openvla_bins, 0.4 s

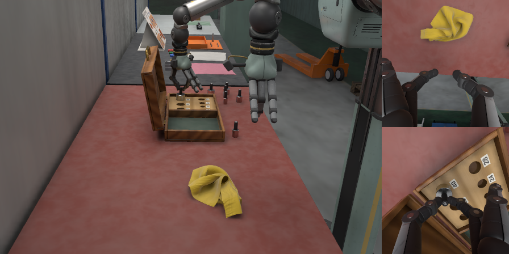R -43 -178 1731, 2 93 37, 88 16 -45, 8, tips 0 -14 144, 23 88 141, 0 11 146, -23 89 140. L 172 -50 1019, -2 92 39, -2 -40 92, 28, tips 0 24 145, 23 -101 131, 0 -22 147, -23 -101 131. Base. Camera 611, 2 -92 -40

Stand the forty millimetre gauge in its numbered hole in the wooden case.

128 133 130 128 128 128 0 128 128 128 128 128 128 128 128 128 128 128 128 128 128 128 128 128 128 57 128 128 128 128 128 128 128 128 128 128 128 128 128 128 128
